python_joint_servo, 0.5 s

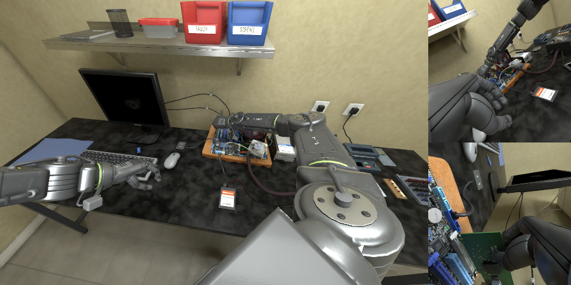R joints 69 62 -96 65 -36 8 77, 649 -470 111, 55 -35 -76, 68 71 16, 0, tips 12 35 103, 20 42 105, 5 43 105, -8 36 47, -18 35 43. L joints 125 20 -141 114 41 14 80, 418 -43 248, -17 -29 -94, -31 92 -23, 17, tips 13 -25 104, 20 -54 105, 6 -55 105, -8 -34 56, -18 -33 50. Torso joints 770. Camera 120 -51 644, 58 -43 -70, -59 -80 0
right.servo_j([1.203, 1.086, -1.667, 1.135, -0.626, 0.132, 1.336])
right.gripper.move(0.000)
right.move_thumb(0.012, 0.035, 0.103)
right.move_index(0.020, 0.042, 0.105)
right.move_middle(0.005, 0.043, 0.105)
right.move_ring(-0.008, 0.036, 0.047)
right.move_little(-0.018, 0.035, 0.043)
left.servo_j([2.186, 0.352, -2.460, 1.990, 0.707, 0.250, 1.388])
left.gripper.move(0.017)
left.move_thumb(0.013, -0.025, 0.104)
left.move_index(0.020, -0.054, 0.105)
left.move_middle(0.006, -0.055, 0.105)
left.move_ring(-0.008, -0.034, 0.056)
left.move_little(-0.018, -0.033, 0.050)
torso.move(0.770)

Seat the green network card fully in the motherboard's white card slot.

right.servo_j([1.187, 1.078, -1.650, 1.121, -0.623, 0.138, 1.323])
right.move_thumb(0.020, 0.070, 0.080)
right.move_index(0.013, 0.020, 0.092)
right.move_middle(0.003, 0.026, 0.094)
right.move_little(-0.018, 0.036, 0.043)
left.move_middle(0.005, -0.055, 0.105)
left.move_ring(-0.008, -0.034, 0.055)
left.move_little(-0.018, -0.033, 0.049)
